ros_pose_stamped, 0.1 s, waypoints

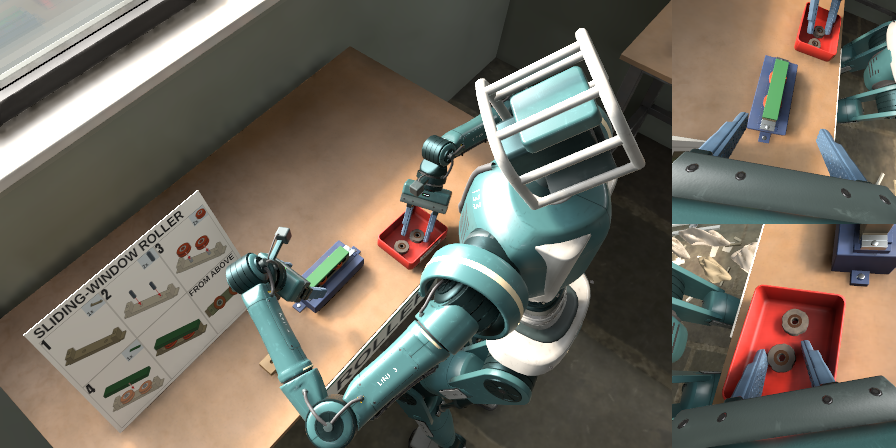R 264 -40 20, -12 58 -80, 98 22 1, 44. L 381 259 133, -15 -56 -81, -98 15 8, 90. Base. Camera -43 771 1311, 31 -47 -83, -84 -54 -1
right_pose: {position: {x: 0.2644, y: -0.0400, z: 0.0198}, orientation: {x: -0.593, y: -0.741, z: -0.201, w: 0.241}}
right_gripper: {position: 0.0444}
left_pose: {position: {x: 0.3813, y: 0.2589, z: 0.1327}, orientation: {x: 0.628, y: -0.715, z: 0.169, w: 0.257}}
left_gripper: {position: 0.0897}
base: {forward: 0.0000, left: 0.0000, turn_left: 0.000}

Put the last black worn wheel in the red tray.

right_pose: {position: {x: 0.2649, y: -0.0409, z: 0.0428}, orientation: {x: -0.599, y: -0.736, z: -0.202, w: 0.242}}
right_gripper: {position: 0.0446}
left_pose: {position: {x: 0.3813, y: 0.2580, z: 0.1330}, orientation: {x: 0.627, y: -0.716, z: 0.174, w: 0.253}}
base: {forward: 0.0003, left: 0.0004, turn_left: 0.000}
